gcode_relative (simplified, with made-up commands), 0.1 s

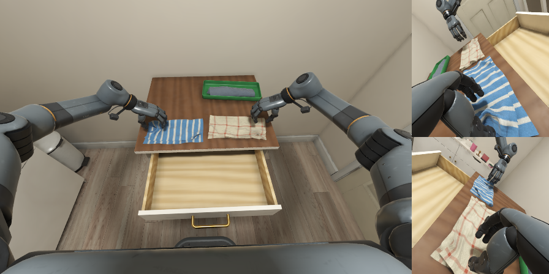R 626 -273 872, 2 4 -100, 14 99 4, 36, tips 17 20 123, 26 73 124, 6 73 124, -15 73 121. L 623 220 852, 0 -2 -100, -12 99 -2, 59, tips 17 -9 123, 27 -85 125, 6 -85 124, -16 -85 121. Base. Head -2 54. Camera 123 -2 1440, 59 -2 -81, -3 -100 0

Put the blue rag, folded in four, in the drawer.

T1 G91 G1 X0.0 Y0.0 Z0.0 A0.0 B0.0 C0.0 S35.6
T2 G91 G1 X-0.1 Y-4.0 Z1.3 A-0.1 B0.0 C3.6 S59.6
